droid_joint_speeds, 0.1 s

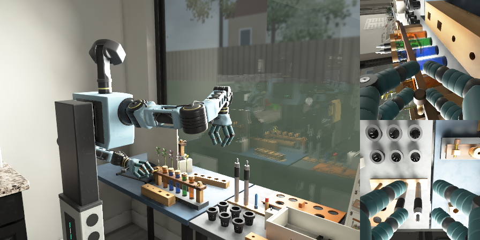R joints 120 90 -108 113 95 -101 -67, 383 -419 340, 0 1 -100, 0 100 1, 28, tips 18 -23 131, 19 22 131, -19 22 131, -19 -22 131. L joints -17 43 -41 115 -67 22 74, 286 -3 113, 30 -92 -25, 1 26 -97, 2, tips 19 11 129, 19 -8 129, -19 -14 131, -19 14 131. Torso joints 804. Base. Camera -636 -1184 673, 69 70 -18, 71 -71 -2

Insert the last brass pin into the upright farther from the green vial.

[0.00, 0.00, 0.00, 0.00, 0.00, 0.00, 0.00, 0.74, 0.000, 0.000, 0.000, 0.000, 0.000, 0.000, 0.000, 0.000, 0.000, 0.000, 0.000, 0.000, 0.17, -0.05, -0.04, -0.12, 0.00, 0.04, 0.08, 0.98, 0.000, 0.000, 0.000, 0.000, 0.000, 0.000, 0.000, 0.000, 0.000, 0.000, 0.000, 0.000, 0.000, 0.000, 0.000, 0.00]
